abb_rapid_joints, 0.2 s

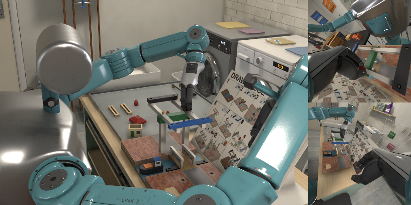R joints 123 56 -68 77 123 -96 -1, 508 -276 292, -27 27 -93, 71 71 0, 32, tips 15 23 124, 21 70 125, 4 70 125. L joints 118 24 -81 54 131 -106 -80, 557 144 187, 0 -1 -100, 54 84 -1, 12, tips 16 -33 124, 21 -60 125, 4 -60 125. Torso joints 181. Base. Camera 45 -857 673, 34 85 -39, 93 -37 1
T_ROB_R: MoveAbsJ [123.3,55.5,-67.9,76.7,122.8,-96.3,-1.0], vmax, fine, tool0;
T_ROB_R: g_MoveTo 31.9;
T_ROB_R: Set_thumb [15.3,23.3,124.4];
T_ROB_R: Set_index [20.9,70.5,125.2];
T_ROB_R: Set_middle [4.3,70.0,125.3];
T_ROB_L: MoveAbsJ [117.9,24.0,-81.0,53.8,131.1,-105.8,-79.6], vmax, fine, tool0;
T_ROB_L: g_MoveTo 12.3;
T_ROB_L: Set_thumb [15.7,-33.0,123.8];
T_ROB_L: Set_index [20.8,-60.2,125.0];
T_ROB_L: Set_middle [3.8,-60.3,125.0];
Set_torso [181.2];
Set_base [0.0,0.0,0.0];

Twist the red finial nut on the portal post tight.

T_ROB_R: MoveAbsJ [123.2,55.6,-67.9,76.7,122.8,-96.3,-1.1], vmax, fine, tool0;
T_ROB_R: Set_thumb [15.4,23.8,124.4];
T_ROB_R: Set_index [20.9,69.8,125.1];
T_ROB_R: Set_middle [4.4,69.9,125.3];
T_ROB_L: MoveAbsJ [118.2,23.3,-81.3,53.0,130.7,-106.6,-80.0], vmax, fine, tool0;
T_ROB_L: g_MoveTo 13.9;
T_ROB_L: Set_thumb [15.8,-32.6,123.7];
T_ROB_L: Set_index [20.8,-61.8,125.1];
T_ROB_L: Set_middle [3.9,-61.1,124.9];
